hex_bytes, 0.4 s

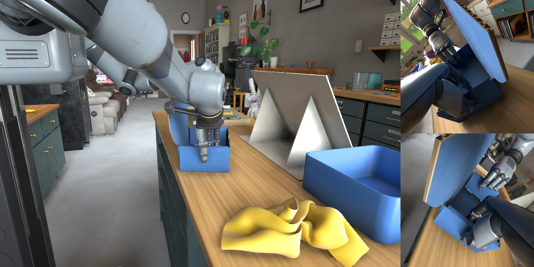R 10 248 649, 1 100 1, 7 -1 100, 3, tips 17 36 123, 24 56 124, 6 56 123, -13 56 120. L 23 236 853, -1 100 -9, 4 9 99, 8, tips 22 -30 123, 25 -66 125, 6 -44 75, -13 -40 67. Base. Camera 1096, 0 27 96, 100 1 0

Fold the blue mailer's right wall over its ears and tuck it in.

800800800800800800FFF8008008008008008008008008008008008007FD8098689D881A806FB87E18E28438098257F28008008008008008007FF8007FD
